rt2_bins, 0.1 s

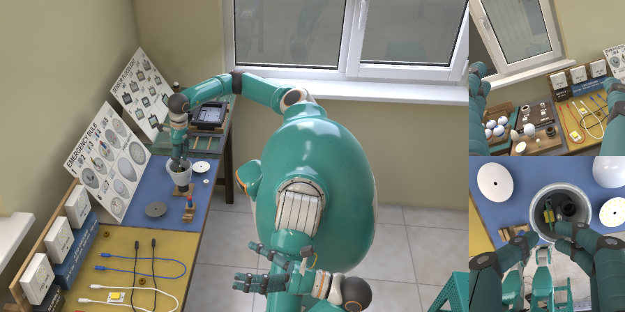R 441 -210 179, 7 1 -100, -14 -99 -2, 17, tips 0 -18 146, 12 17 147, -12 16 147. L 112 423 418, 98 -13 12, -9 -94 -33, 126, tips 0 75 145, 12 -74 147, -12 -74 147. Base. Camera 25 1084 1244, 13 -77 -62, -99 -15 -2

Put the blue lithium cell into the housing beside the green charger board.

0 122 138 123 134 114 111 220 128 128 128 128 128 128 128 128 128 128 128 128 128 128 128 0 128 128 128 128 128 128 128 128 128 128 128 128
